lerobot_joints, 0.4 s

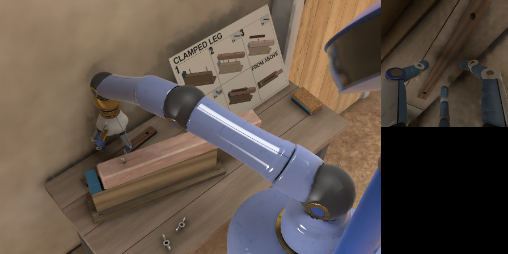R joints -16 72 -18 49 20 61 -1, 678 100 51, -1 0 -100, 100 3 -1, 70, tips 0 -43 147, 37 21 147, -37 22 147. Torso joints 583. Base. Camera -108 540 1153, 47 -45 -76, -70 -71 -1
{"j1.pos": -16.2, "j2.pos": 72.5, "j3.pos": -17.7, "j4.pos": 49.2, "j5.pos": 19.6, "j6.pos": 61.1, "j7.pos": -0.9, "grip.pos": 49, "thumb_x.pos": 0.0, "thumb_y.pos": -43.1, "thumb_z.pos": 146.9, "index_x.pos": 37.2, "index_y.pos": 21.4, "index_z.pos": 147.0, "middle_x.pos": -37.3, "middle_y.pos": 21.6, "middle_z.pos": 146.9, "t1.pos": 583.4, "forward.pos": 0.0, "left.pos": 0.0, "turn_left.pos": 0.0}

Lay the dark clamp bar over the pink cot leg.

{"j1.pos": -16.2, "j2.pos": 72.8, "j3.pos": -17.5, "j4.pos": 49.5, "j5.pos": 19.7, "j6.pos": 60.3, "j7.pos": -1.0, "grip.pos": 50, "thumb_x.pos": 0.0, "thumb_y.pos": -43.3, "thumb_z.pos": 146.9, "index_x.pos": 37.6, "index_y.pos": 21.4, "index_z.pos": 147.0, "middle_x.pos": -37.7, "middle_y.pos": 21.7, "middle_z.pos": 147.0, "t1.pos": 583.4, "forward.pos": 0.0, "left.pos": 0.0, "turn_left.pos": 0.0}
